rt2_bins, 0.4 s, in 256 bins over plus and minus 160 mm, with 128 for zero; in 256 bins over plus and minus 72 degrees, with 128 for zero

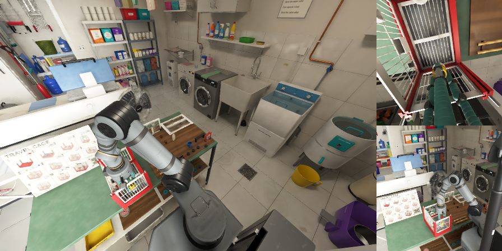R 456 176 125, 0 -1 -100, 54 -84 0, 36. Base. Camera 6 117 847, 59 -47 -66, -62 -78 0

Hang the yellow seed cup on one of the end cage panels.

0 128 128 120 128 128 128 202 128 128 128
